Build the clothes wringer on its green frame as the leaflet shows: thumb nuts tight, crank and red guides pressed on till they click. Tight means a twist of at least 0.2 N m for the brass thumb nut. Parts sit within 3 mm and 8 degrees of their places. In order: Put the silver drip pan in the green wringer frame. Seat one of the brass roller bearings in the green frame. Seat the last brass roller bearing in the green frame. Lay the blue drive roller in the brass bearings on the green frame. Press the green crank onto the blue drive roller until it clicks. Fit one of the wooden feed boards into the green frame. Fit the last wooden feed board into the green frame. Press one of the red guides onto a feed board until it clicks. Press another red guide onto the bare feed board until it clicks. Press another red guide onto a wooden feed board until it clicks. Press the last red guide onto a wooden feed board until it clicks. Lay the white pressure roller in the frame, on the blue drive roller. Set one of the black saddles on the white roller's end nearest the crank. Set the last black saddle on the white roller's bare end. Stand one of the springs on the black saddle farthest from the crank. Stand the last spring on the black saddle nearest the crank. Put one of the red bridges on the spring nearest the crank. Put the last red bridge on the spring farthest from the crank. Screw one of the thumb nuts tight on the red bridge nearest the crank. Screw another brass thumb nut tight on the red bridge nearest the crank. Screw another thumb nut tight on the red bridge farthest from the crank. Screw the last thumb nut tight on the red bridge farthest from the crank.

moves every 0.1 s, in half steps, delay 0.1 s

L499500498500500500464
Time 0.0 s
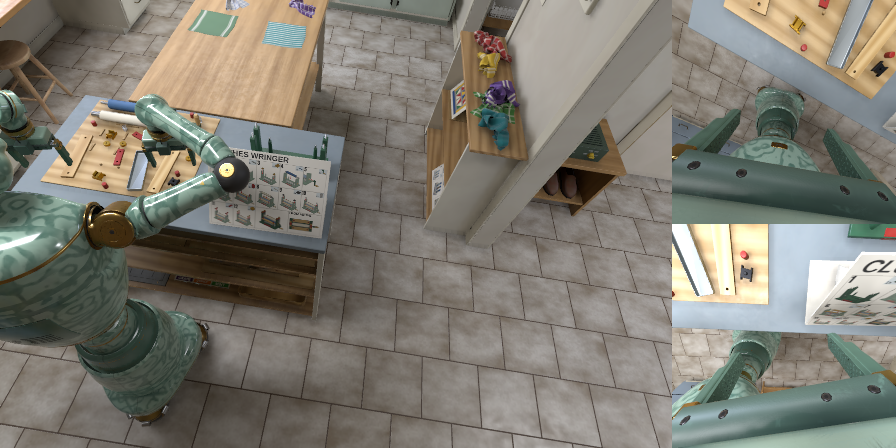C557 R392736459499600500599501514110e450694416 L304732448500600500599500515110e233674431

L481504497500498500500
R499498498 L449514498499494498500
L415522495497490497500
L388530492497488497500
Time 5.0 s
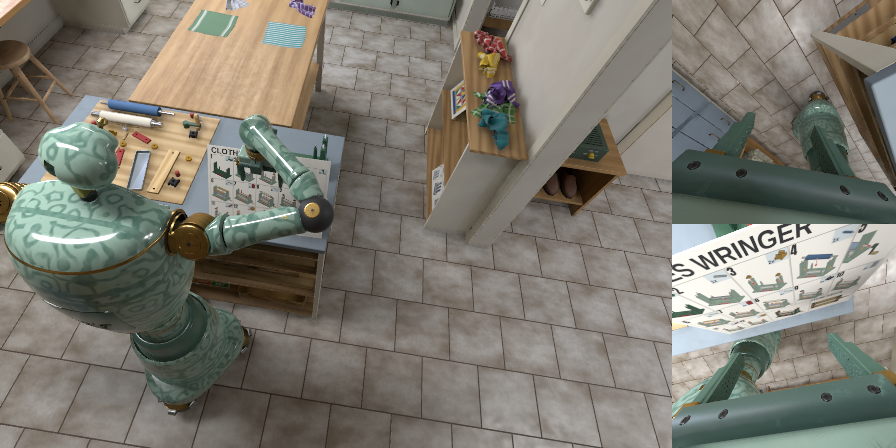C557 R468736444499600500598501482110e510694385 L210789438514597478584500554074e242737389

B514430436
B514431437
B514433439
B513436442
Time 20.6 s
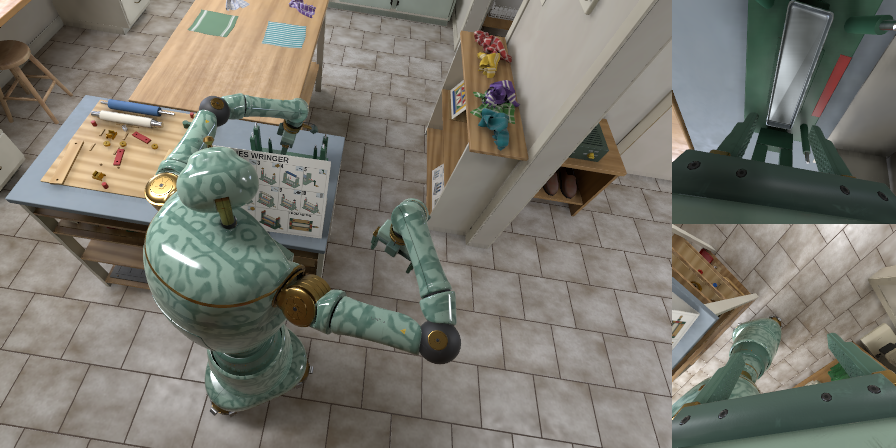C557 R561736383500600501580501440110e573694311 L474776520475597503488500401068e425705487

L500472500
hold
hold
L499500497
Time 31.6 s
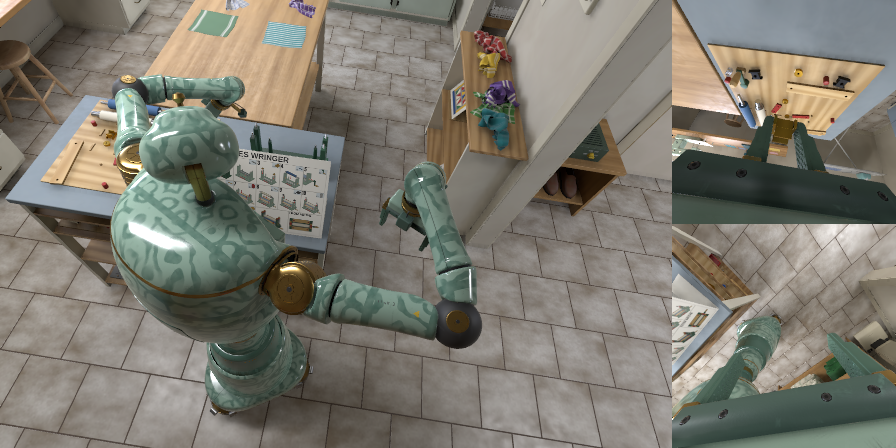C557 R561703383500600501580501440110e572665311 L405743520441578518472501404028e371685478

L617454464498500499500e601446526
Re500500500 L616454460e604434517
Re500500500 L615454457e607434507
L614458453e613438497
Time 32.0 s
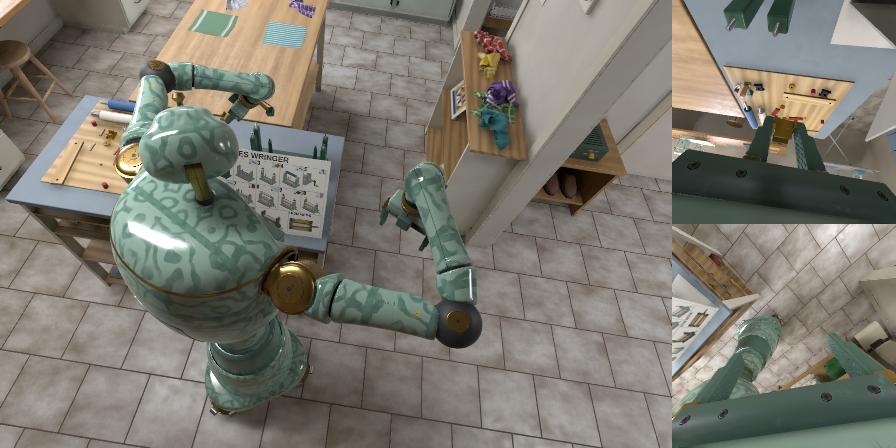C557 R561703383500600501580501440110e572664311 L433732511441578518472501404028e397671484

L605468456
L588482463500500500500
L566496473
L544508483
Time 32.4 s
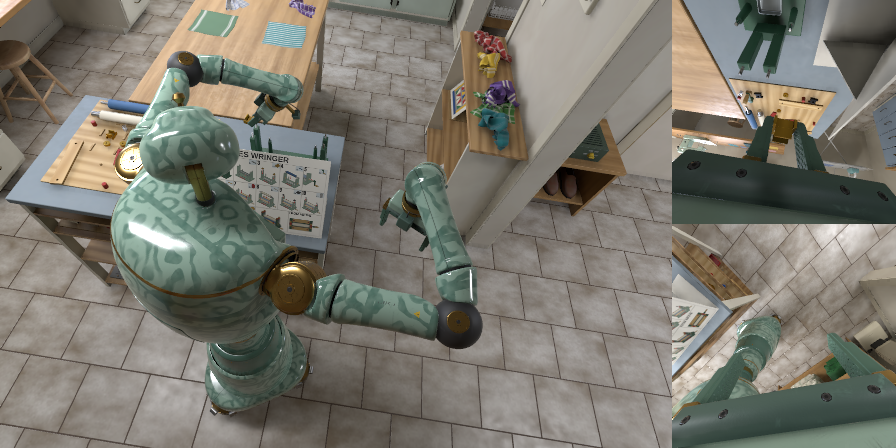C557 R562703383500600501580501440110e572665311 L453728503440578518472501404028e416665481

L522510490
L508506496
hold
hold
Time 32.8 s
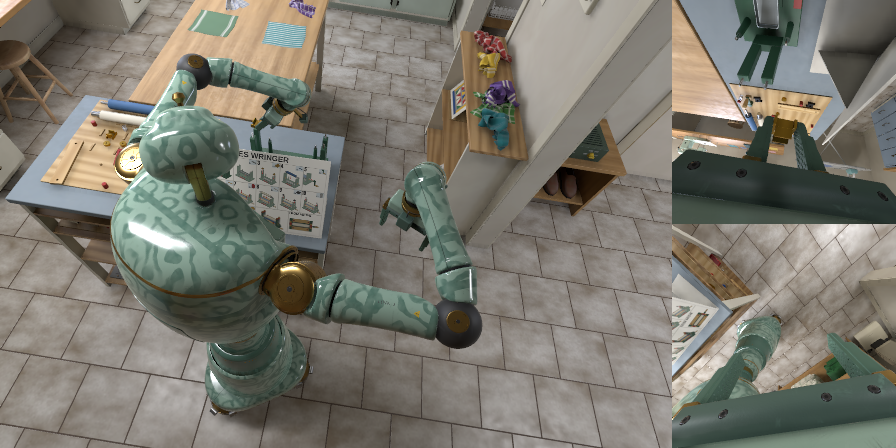C557 R561703383500600501580501441110e572665311 L456729502441579518472501404028e419666481

hold
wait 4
B501498501
B502494503
L500498500 B505487507
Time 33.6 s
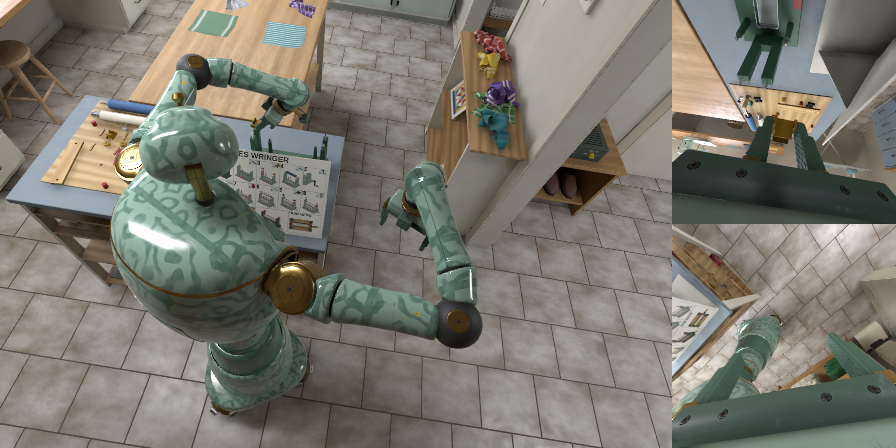C557 R562703383500600501581501441110e573665311 L456729502441579517473501404028e420666481

B508480511
B510473514
L504498499 B512467517
B515460520
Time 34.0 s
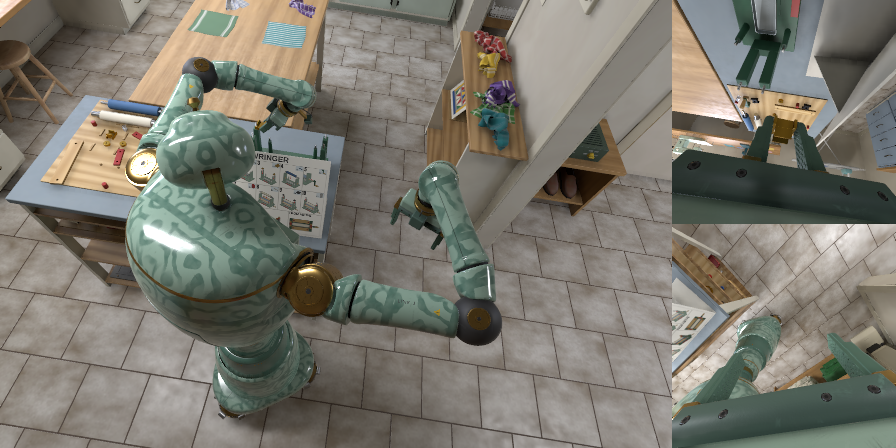C557 R571703384500600501582501443110e582665313 L461729500440579515476501403028e424666478

B518455523
B520449526
B522445529
B524441531
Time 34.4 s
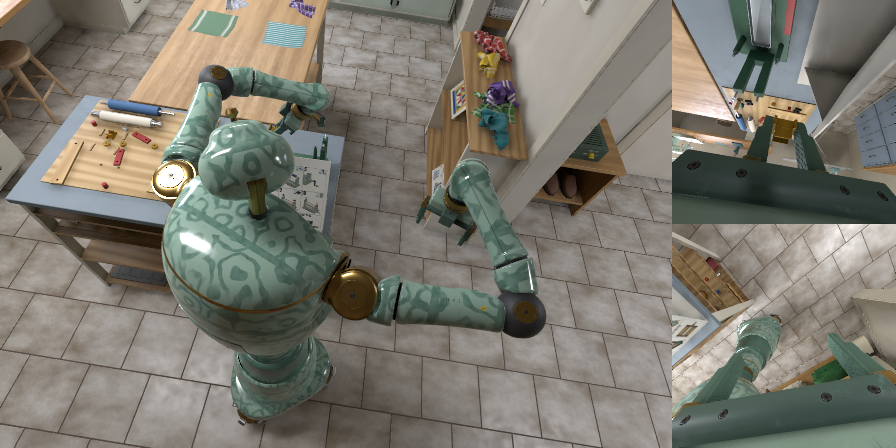C557 R590703388500600501586500449110e604665317 L472729495439579511483501402028e436666471

B525438532
B526434534
B527433535
B528432535
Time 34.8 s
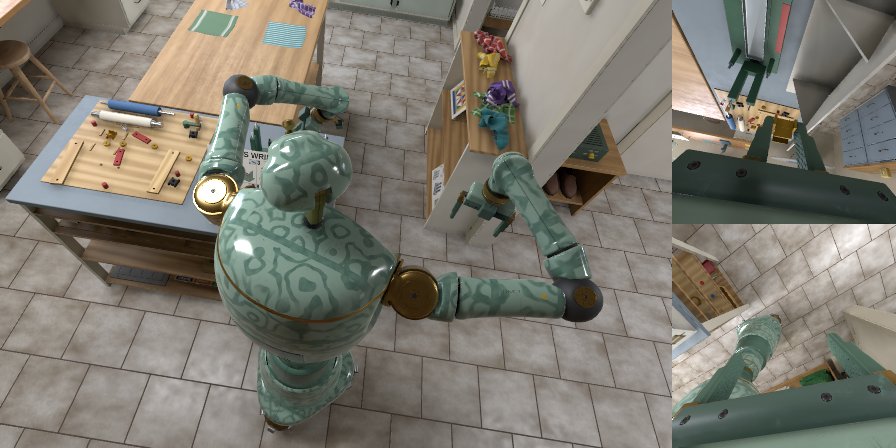C557 R615703394500600501591501458110e635665325 L487729490438579505492501400028e453666463

B528431535
B527432535
B527433535
B526435534
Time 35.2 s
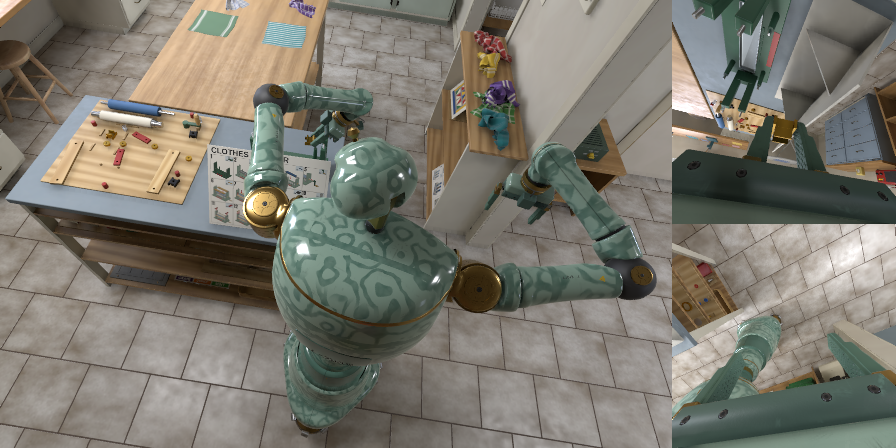C557 R641703405500600501595501468110e668665338 L504729486438579499503501400028e473666456

B525438533
B524441531
B522444528
B520448526
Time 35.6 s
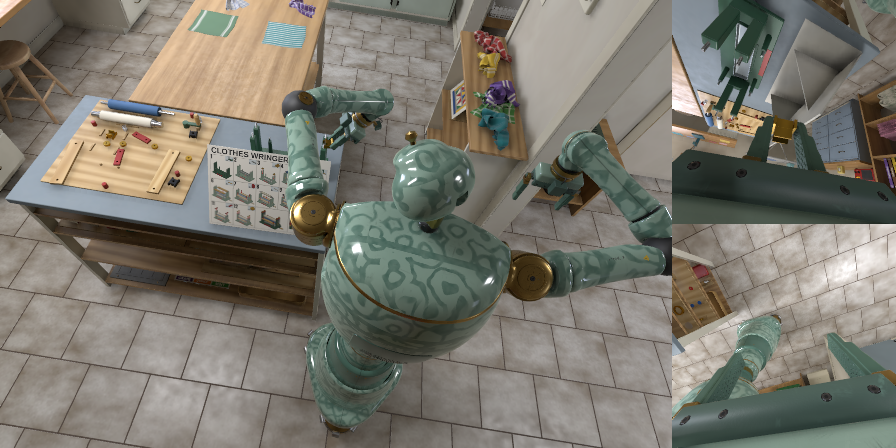C557 R666703418499600501598501478110e704665356 L521729485439579492513501401028e496666450

B518454524
B516460521
B514466518
B511472515
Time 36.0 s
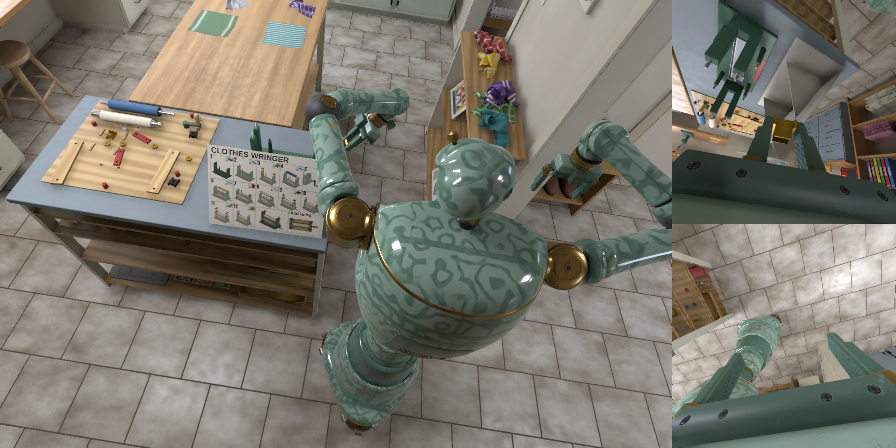C557 R681703427499600501599501484110e722665368 L532729485439578488520501402028e509666449

B508479511
B505486507
B502493503
B501498501
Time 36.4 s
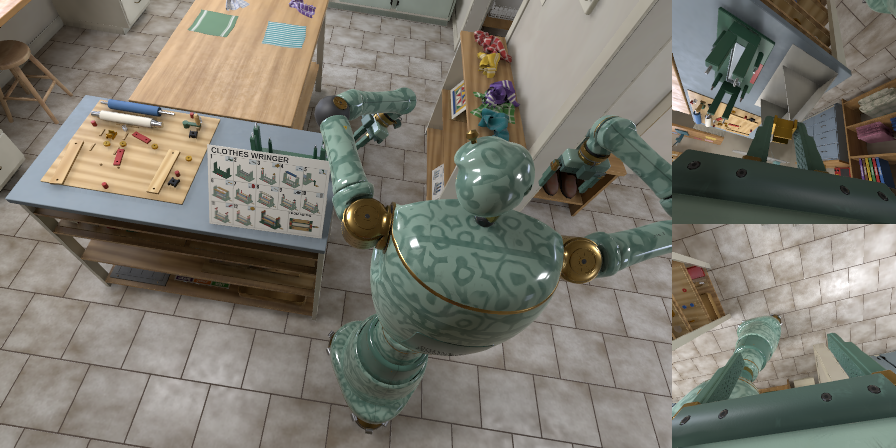C557 R686703430499600501599501487110e728665372 L535729485439578487522501402028e513666448

B503500500
B505500500
B506501500
B508501500
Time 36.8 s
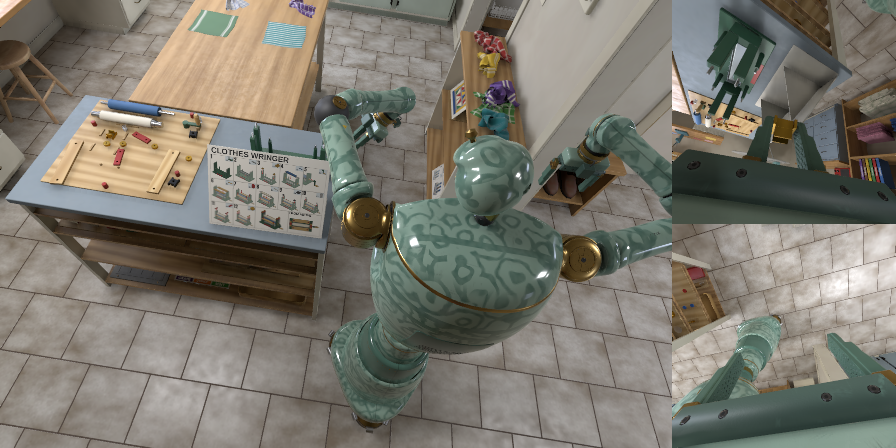C557 R685703432499600501599501487110e729665374 L535729486440579487522501402028e514666449

B511501500
B513501500
B515501500
B517500500
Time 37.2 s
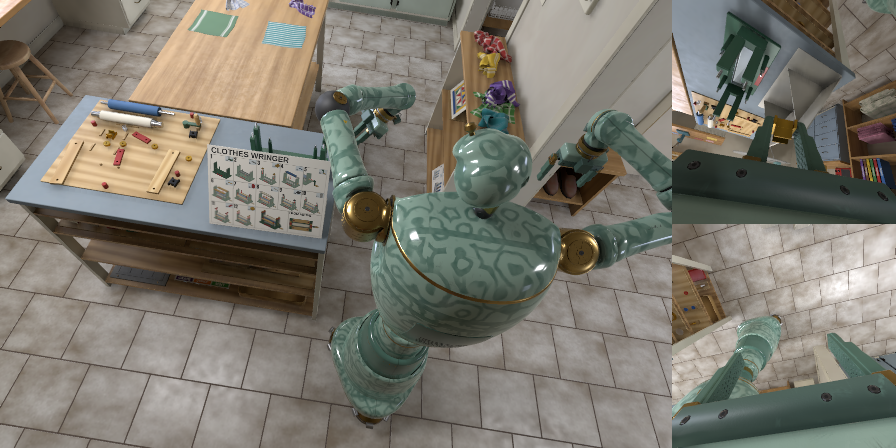C557 R686703437499600501599501487110e729665378 L535729491440579487522501402028e514666454

B519500500
B521501500
B522501500
B523501500
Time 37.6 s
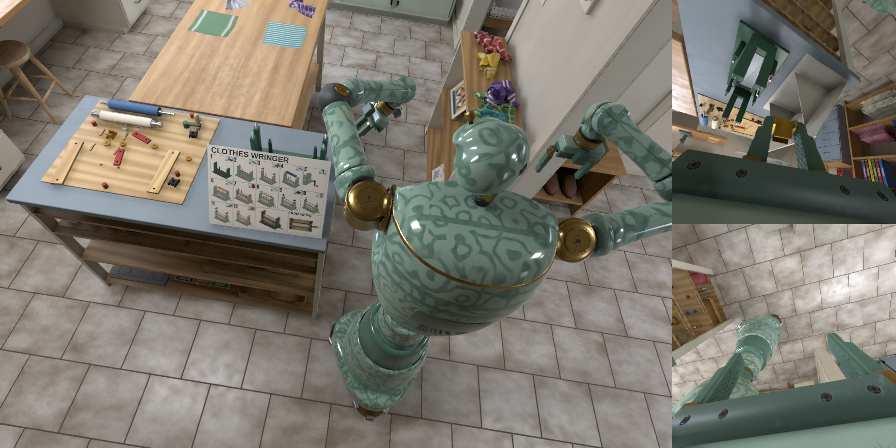C557 R687703446499600501599501487110e730665388 L537729500440579487522501402028e515666464

B525501501
B526501501
B527501500
B529501500
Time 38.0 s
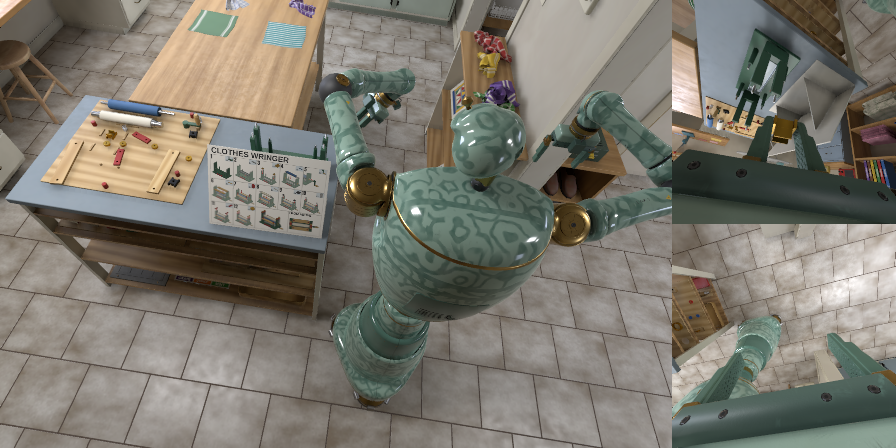C557 R688703457499600501599501487110e731665399 L538729511440579487522501402028e516666475

B529501500
B529502500
B530502500
B531501501
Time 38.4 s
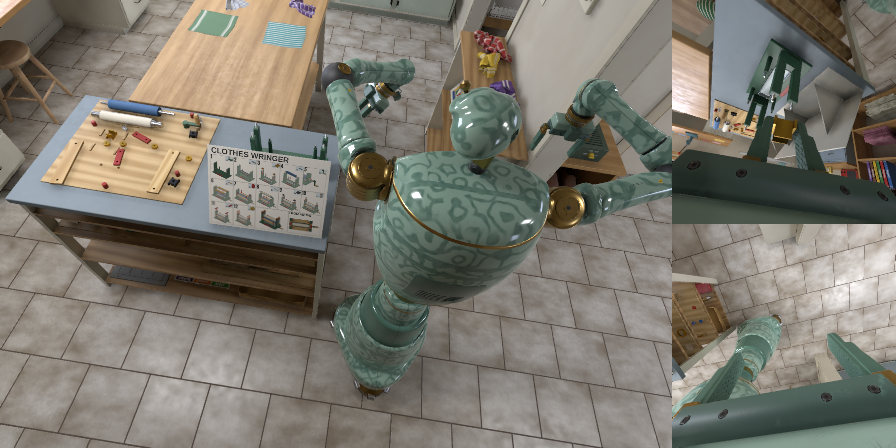C557 R689703470499600501599501487110e732665412 L539729523440579487522501402028e517666487

B531501501
B531501500
B531501500
B530501500
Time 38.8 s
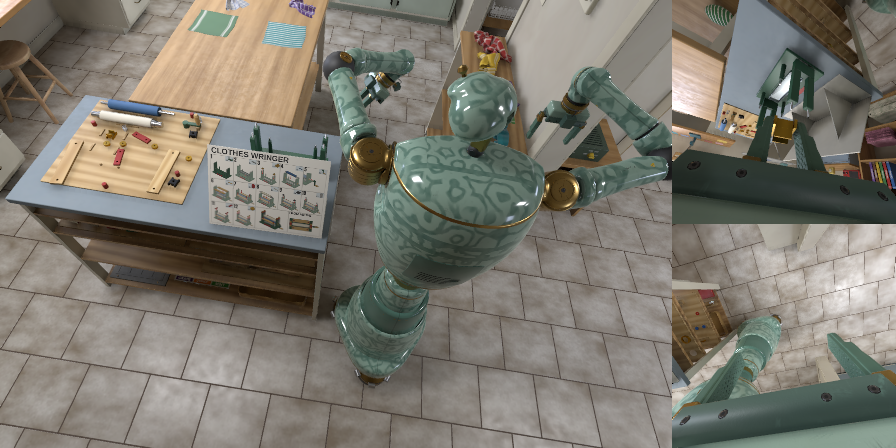C557 R690703481499600501599501487110e733665422 L540729535440579487522501402028e518666497

B529502500
B529502500
B529501501
B527501501
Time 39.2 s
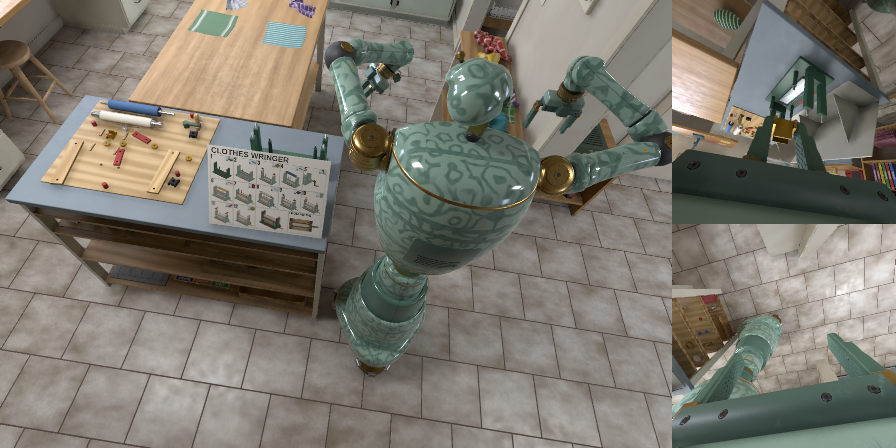C557 R691703494499600501599501487110e734665435 L541729547440579487522501402028e519666509

B526501500
B525501500
B524501500
B522501500
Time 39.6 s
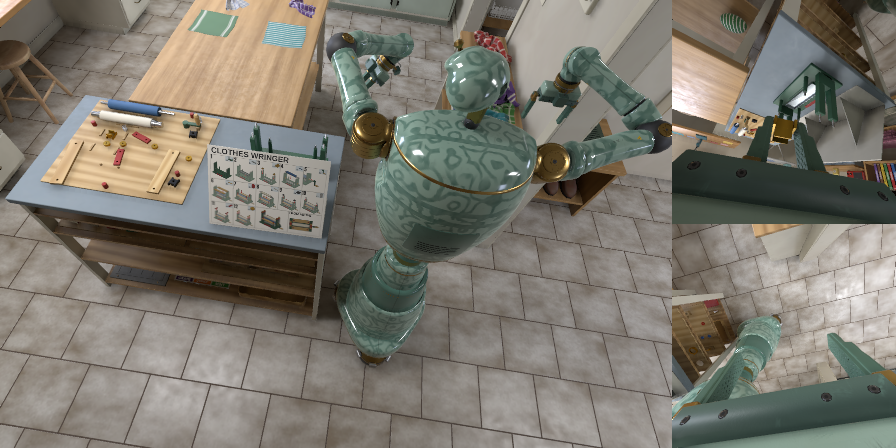C557 R692703505499600501599501487110e736665446 L542729558440579487522501403028e520666521

B521501500
B519501500
B517500500
B515500501
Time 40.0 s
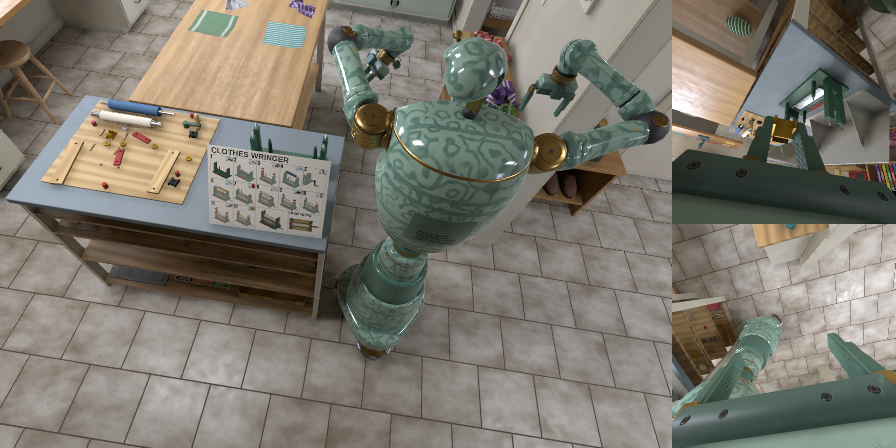C557 R693703514499600501599501487110e736665455 L543729567440579487522500403028e521666529

B514501501
B511501500
B509500500
B507500500
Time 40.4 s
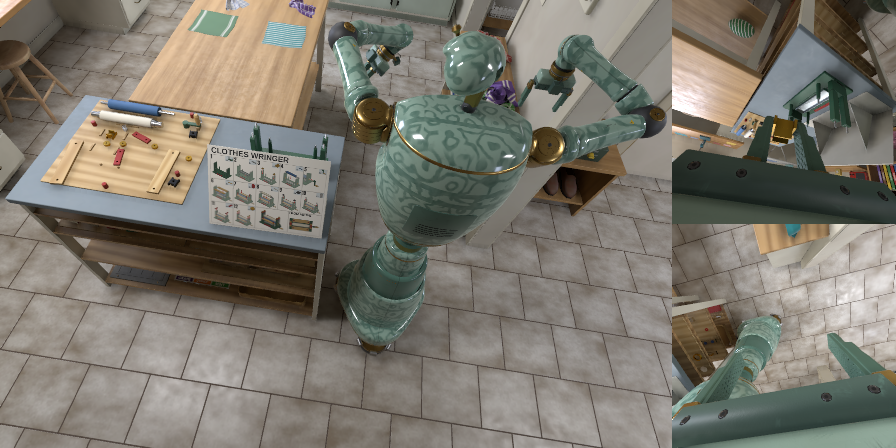C557 R693703519499600501599501487110e737665461 L543729572440579486522500403028e521666535

B505500500
hold
hold
hold
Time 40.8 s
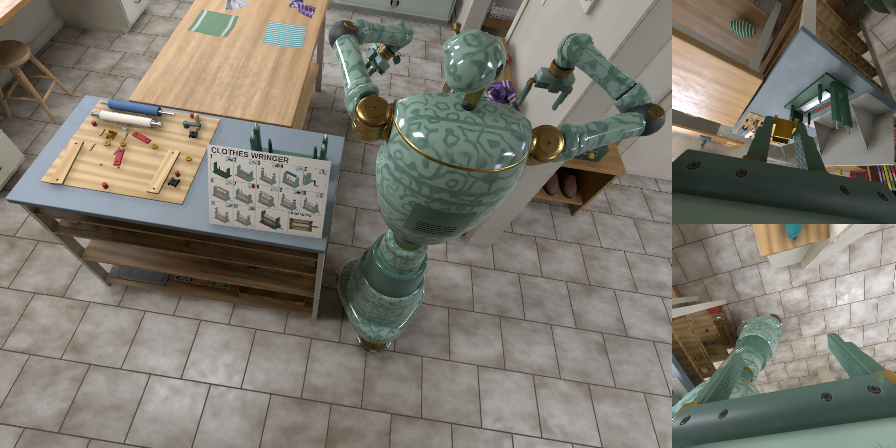C557 R694703521499600501599501487110e737665463 L543729574440579486522500403028e522666537

hold
hold
hold
L490504477503488497500
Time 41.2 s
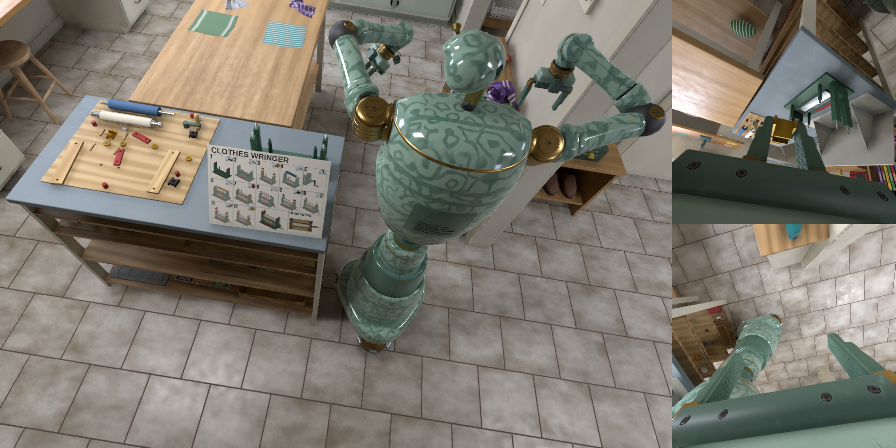C557 R694703521499600501599501487110e737665463 L543729574440579487522501403028e522666537

L476510454506474492500
L464516432508462488500
L456520418505452487500
L454522412503446489500
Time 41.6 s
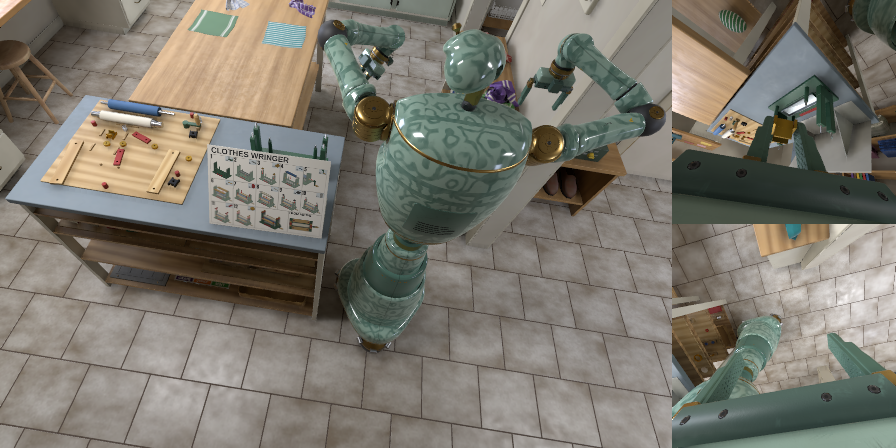C557 R694703521499600501599501487110e737665463 L536733561450583477546503411028e509664532

L455522411502446490500
L458520411499446493500
L457522412496446496500
L457522412494444500500
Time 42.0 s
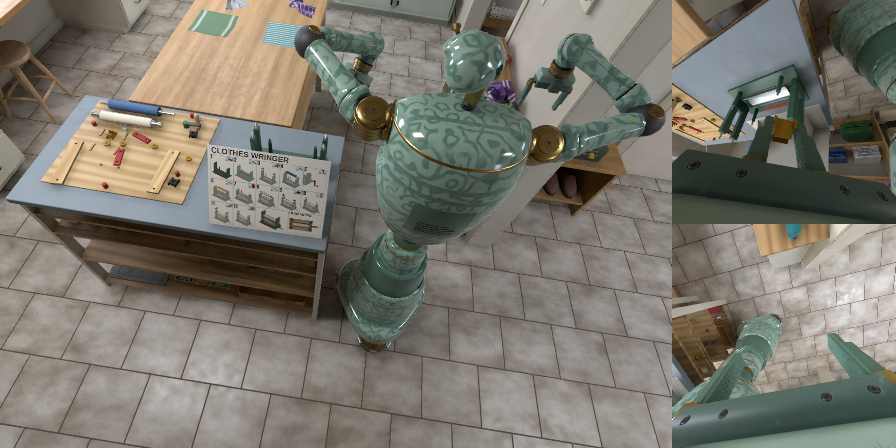C557 R694703521499600501599501487110e737665463 L527737543467586461576500436028e492665521

L457524412493444501500e430530437
L458526413489446502500e430544431
L459530418487448504500e438552430
L466530431488456505500e454544439
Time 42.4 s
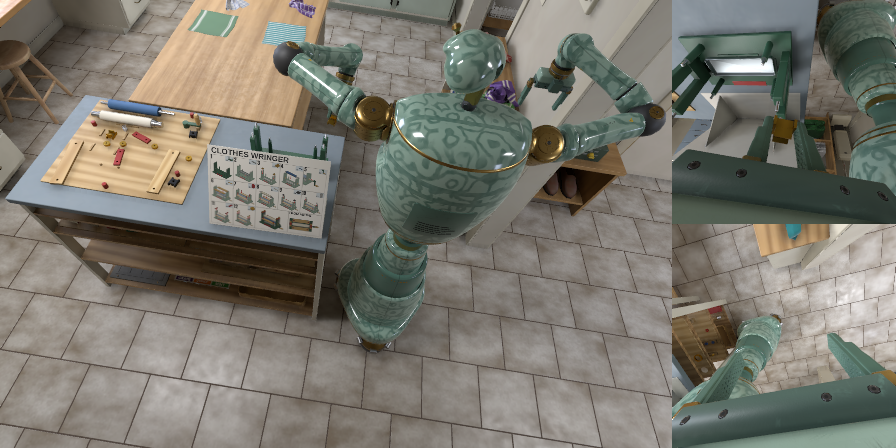C557 R694703521499600501599501487110e737665463 L519742527482583448594499465028e481670511

L474530448488466505500
L486526470491478505500
L493520487496490504500
L497510494499496501500
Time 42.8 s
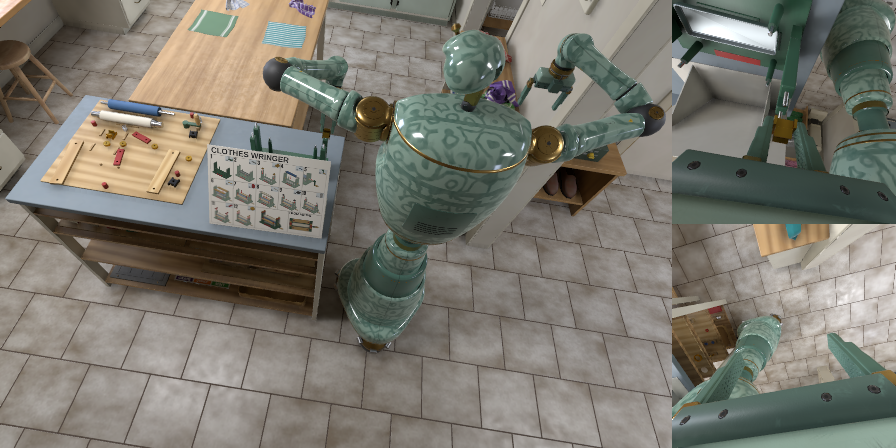C557 R694703521499600501599501487110e737665463 L514749517491579439599501487028e474678501

hold
L499500499
hold
L500500500
L499508499
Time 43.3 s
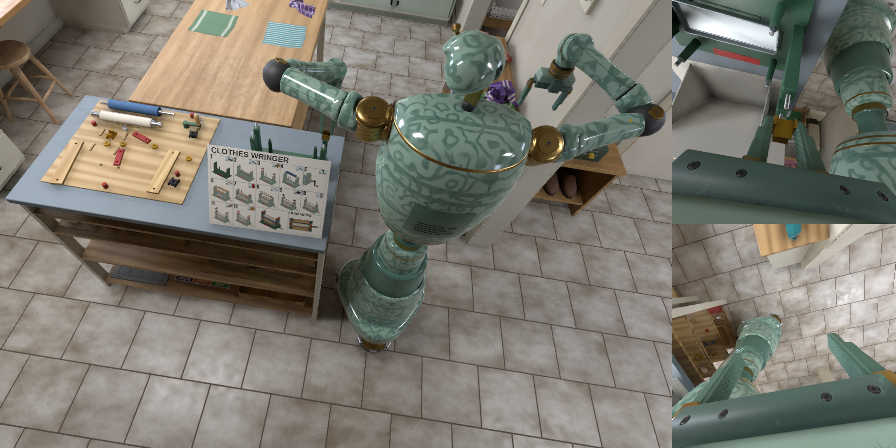C557 R694703521499600501599501487110e737665463 L514750517492579439599501488028e474678501

L496518498
L496522498
L499520499
L500514500
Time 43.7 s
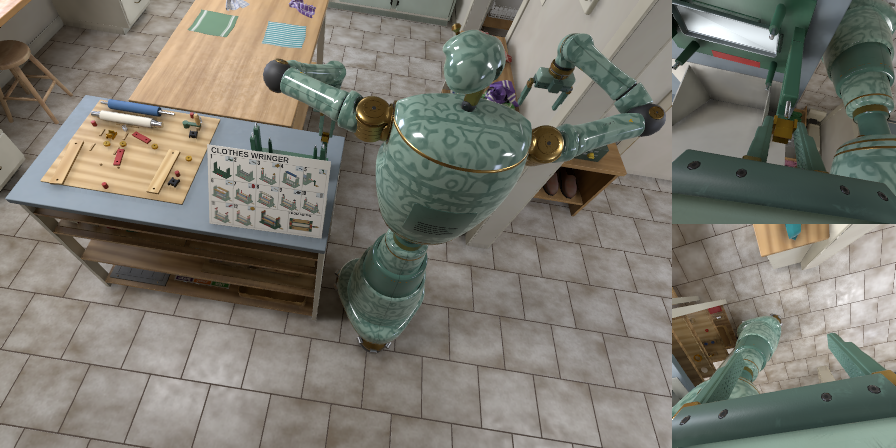C557 R694703520499600501599501487110e737665463 L513753517492579439599501488028e474679501

L500508500
L499504499
hold
hold
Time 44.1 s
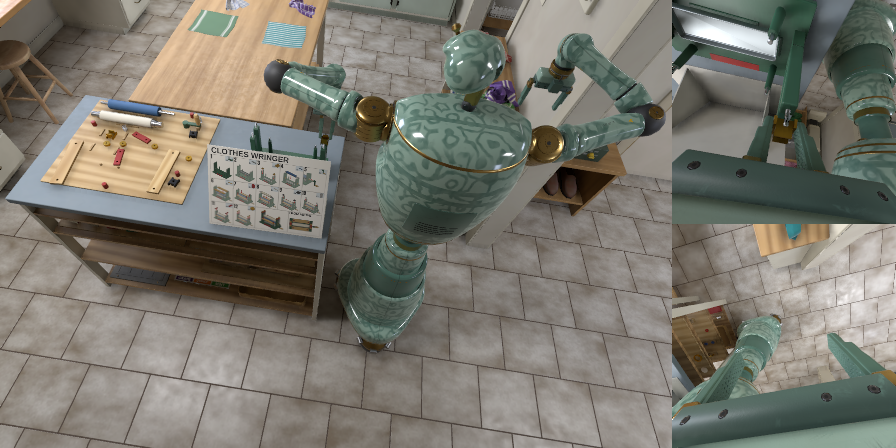C557 R694703521499600501599501487110e737665463 L513756517492579439599501488028e474680502

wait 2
L501498499500502500500
L503498500
L501498501500500500500
hold
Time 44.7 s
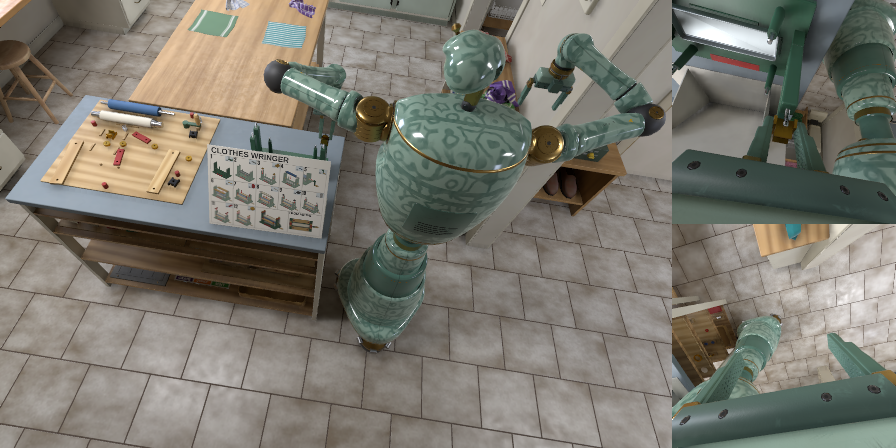C557 R694703521499600501599501487110e737665463 L513755517491579439599501487028e475680502

hold
L500500497
L500502497
L499504499
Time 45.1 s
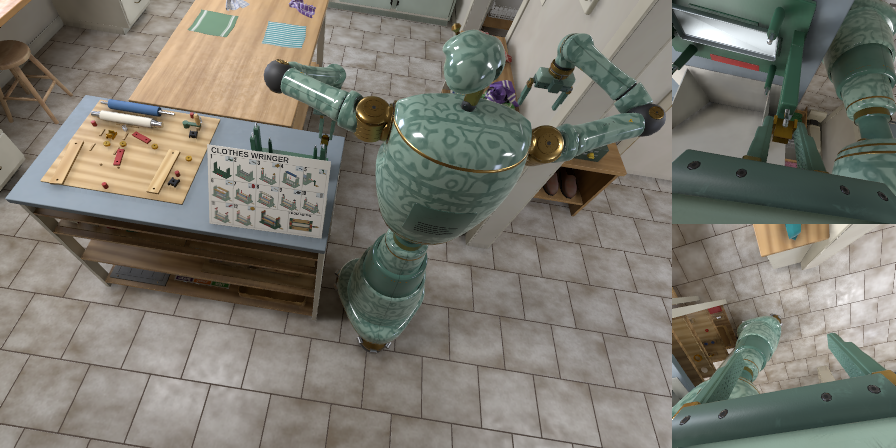C557 R694703521499600501599501487110e737665463 L513756517492579439599501487028e474680502

L499504499
L499506499
L499508499
L500508500
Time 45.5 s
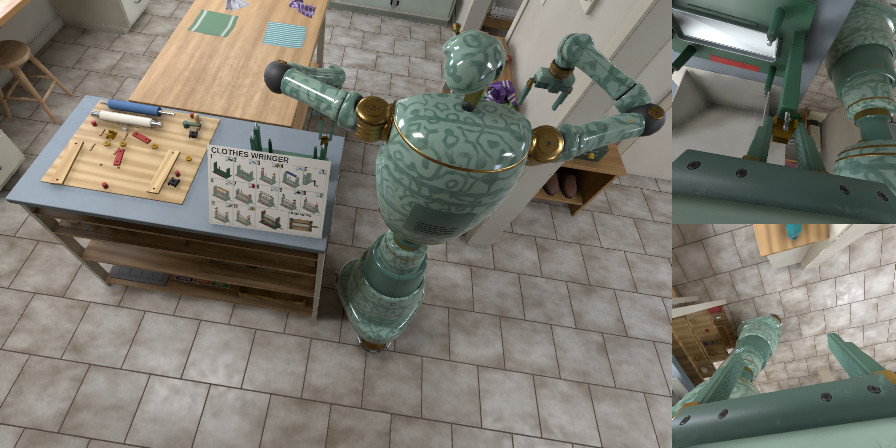C557 R694703521499600501599501487110e737665463 L513757517492579439599501487028e475680502

L500508500
L501506499
L501504499
hold
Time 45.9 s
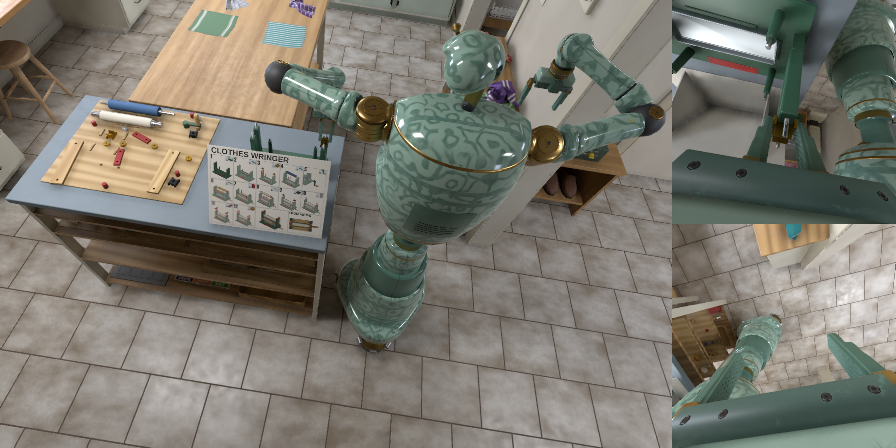C557 R694703521499600501599501487110e737665463 L513759517492579439599501487028e475681503

hold
hold
L500506500
L500518500
L500532500
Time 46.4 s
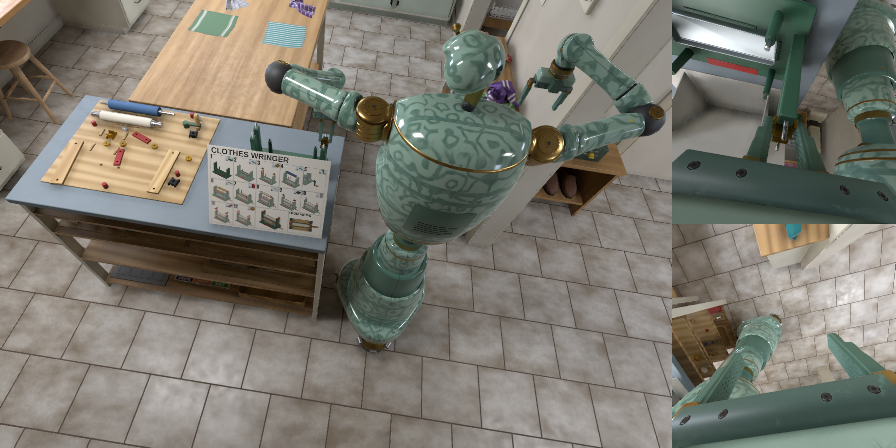C557 R694703520499600501599501487110e737665463 L513761517491579439599501487028e475681503

L500544500
L499552499
L499554499
L500552500
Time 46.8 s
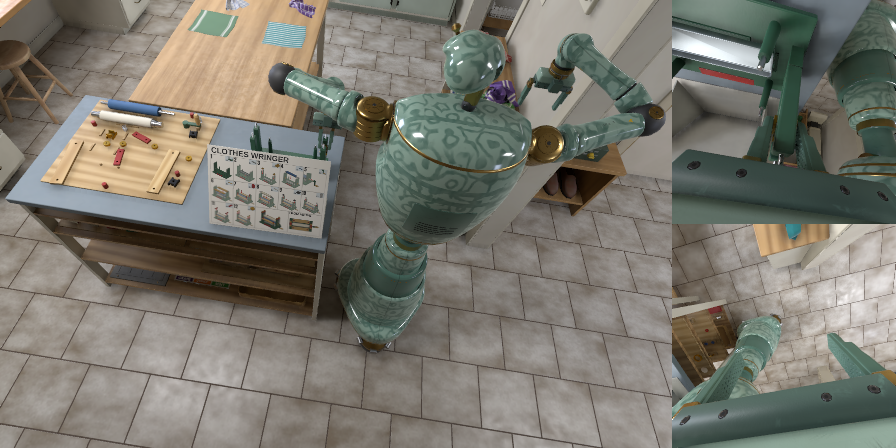C557 R694703521499600501599501487110e737665463 L513772516491578439599501487028e478686507

L500552500
L499548499500500500500
L499540499
L500528500
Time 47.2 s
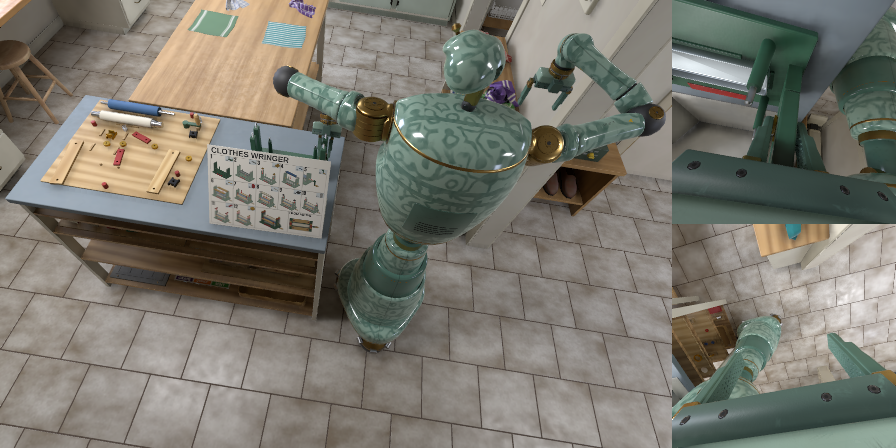C557 R694703521499600501599501487110e737665463 L513781516491578438599501487028e480689510

L501518499
L500510497
hold
L499500499
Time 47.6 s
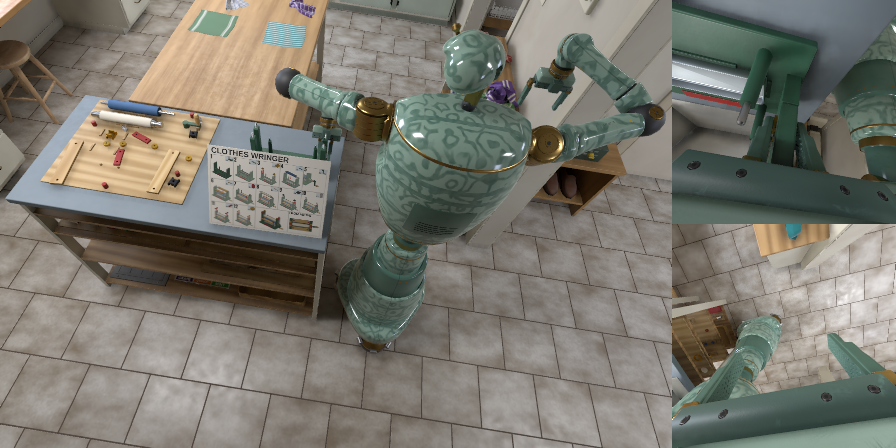C557 R694703521499600501599501487110e737665463 L513785516491579439599501487028e481692511

hold
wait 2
L499502499
L499504499
L501506499
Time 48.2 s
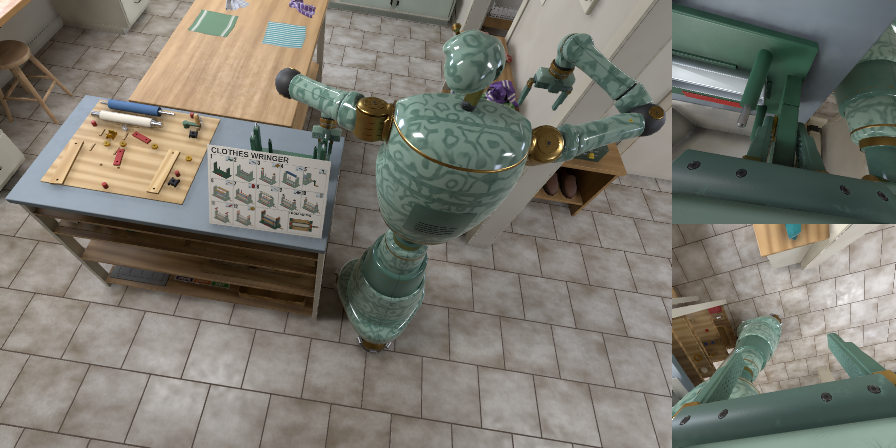C557 R694703521499600501599501487110e737665463 L513785516491579439599501487028e482692511

L501506499
L499508499
L499508499
L500498500
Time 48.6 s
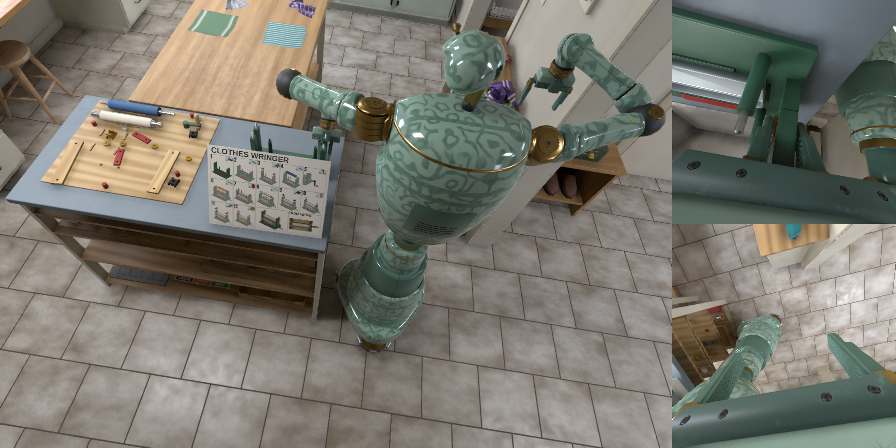C557 R694703521499600501599501487110e737665463 L513786516491578438599501487028e482693512

hold
hold
hold
hold
L500500500500500500511
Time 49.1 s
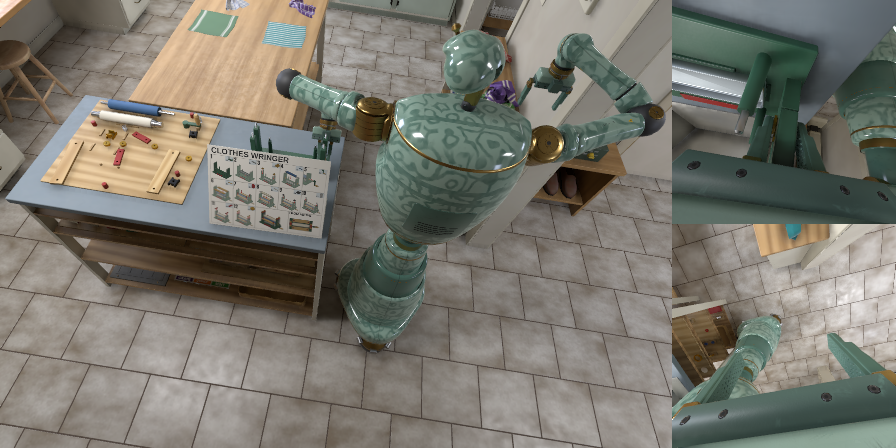C557 R694703520499600501599501487110e737665463 L513786516491578439599501487028e482693512

hold
hold
hold
hold
L500482497
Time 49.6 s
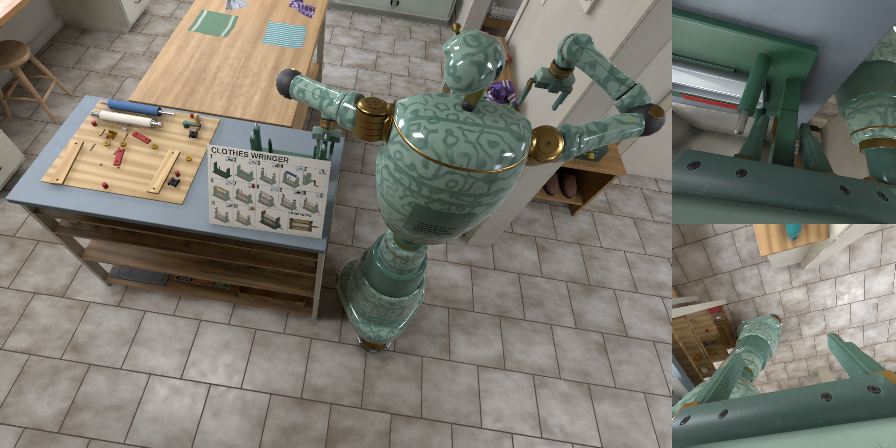C557 R694703521499600501599501487110e737665463 L513787517491578439599501487039e482693512

L501458499
L501430499
L500408500e470472462
L500396500e470470459
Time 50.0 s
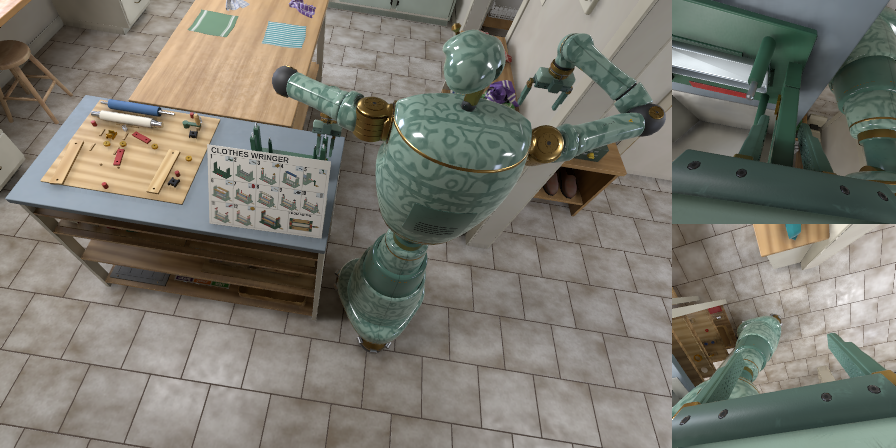C557 R694703521499600501599501487110e737665463 L513776516491579439599501487039e479689509

L499394499e477466467
L500402503502510493500e480464470
L498416507508524482500
L492428515514538474500
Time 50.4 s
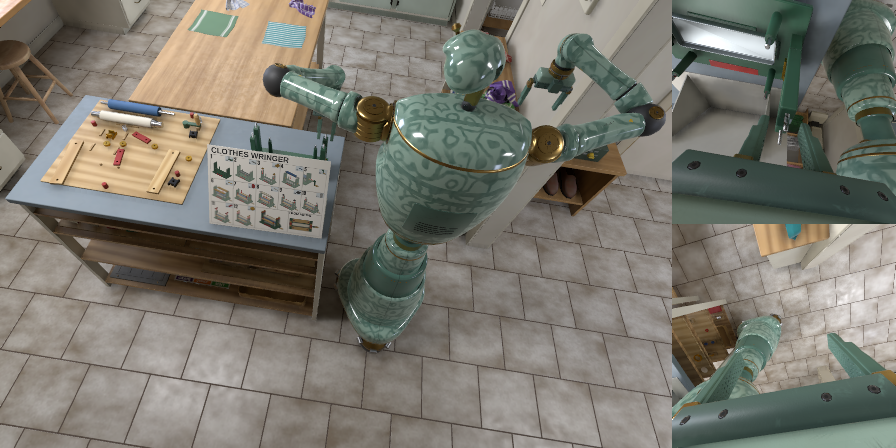C557 R694703520499600501599501487110e737665463 L513755517492581441598497482039e474682500

L488440525520548468500
L482448536521554467500
L479452542522556468500
L476456547522558471500
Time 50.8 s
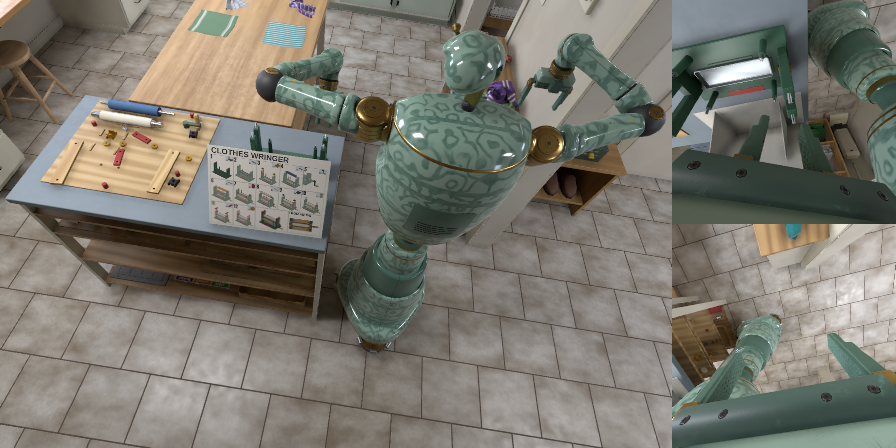C557 R694703520499600501599501487110e737665463 L509741525494591459580480444039e469680490

L475460550524558475500
L473464553525560480500
L471466554526560481500
L471468554526562484500
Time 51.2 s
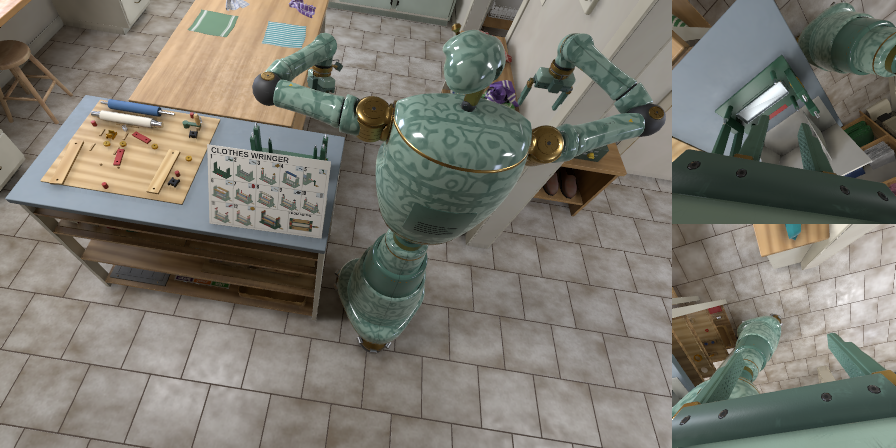C557 R694703520499600501599501487110e737665463 L505734534496597476549480415039e468680487

L471468554526562487500
L471470557530562491500
L471472557534558496500
L470474555534558501500
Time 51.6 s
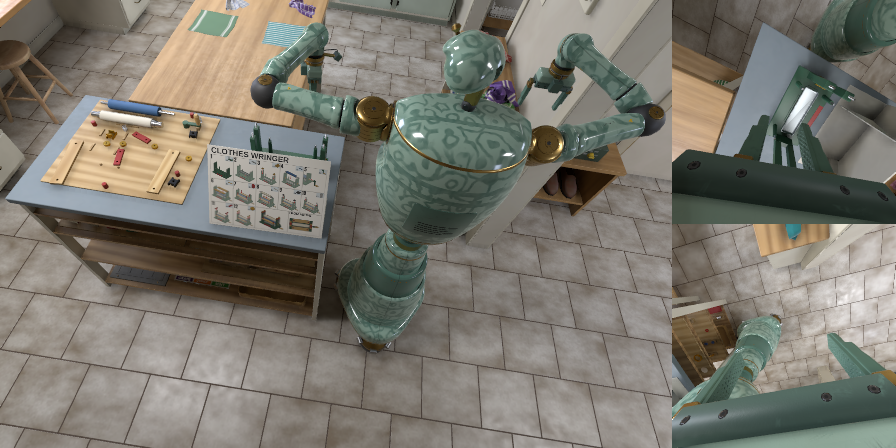C557 R694703521499600501599501487110e737665463 L498728546499600497506497400039e467680483

L468472557531560507500
L467472558529562514500
L468474560528562518500
L467476561526562519500
